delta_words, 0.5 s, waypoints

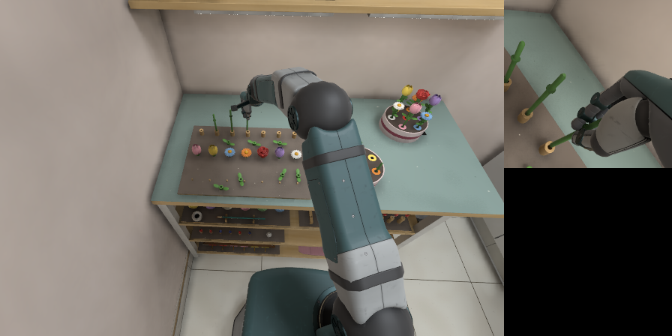R -17 665 706, 0 100 0, -27 0 96, 0, tips 15 41 124, 24 54 126, 6 55 125. Camera 790, 0 82 57, 100 0 0

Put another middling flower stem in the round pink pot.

R right 52 up 71 near 56 cw 3 open 1t501502499i500498499m500499500
